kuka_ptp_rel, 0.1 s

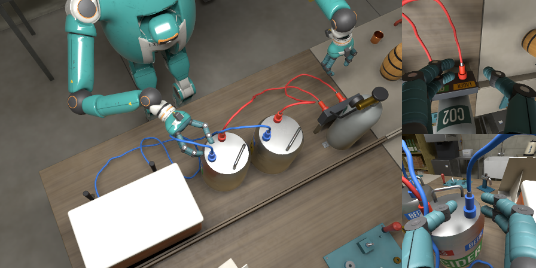R joints 52 38 -32 108 14 -51 132, 638 -77 1094, 91 38 -19, 39 -92 0, 37, tips 0 -28 145, 12 27 146, -12 27 146. L joints 84 75 -62 66 81 -90 -85, 567 507 1057, 19 19 -96, 6 98 20, 45, tips 0 32 145, 12 -31 146, -12 -31 146. Torso joints 484. Base. Camera 1000 -267 2164, -35 17 -92, 45 89 0

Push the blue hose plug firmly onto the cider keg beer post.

R: PTP_REL {A1 -0.85, A2 2.10, A3 0.30, A4 3.90, A5 0.38, A6 -1.89, A7 1.44}
R: GRIP(36.8)
R: SET_index({index_x 0.0, index_y -1.3, index_z -0.1})
L: PTP_REL {A1 0.06, A2 0.04, A3 0.03, A4 0.04, A5 0.00, A6 -0.04, A7 0.02}
L: GRIP(45.4)
